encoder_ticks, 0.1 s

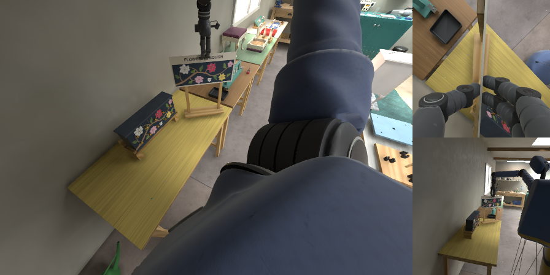R joints 137 56 -144 81 -81 25 -42, 765 -686 486, 1 0 -100, -84 55 -1, 0, tips 0 -11 176, 15 9 178, -15 9 178. Torso joints 903. Base. Camera 110 -63 860, 43 -42 -80, -70 -71 0
3603,2683,413,2964,1127,2336,1573,0,0,-11,176,15,9,178,-15,9,178,903,0,0,2048

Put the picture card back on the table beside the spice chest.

3635,2700,405,3024,1125,2327,1519,0,0,7,168,15,-5,172,-15,-4,172,903,0,0,2048
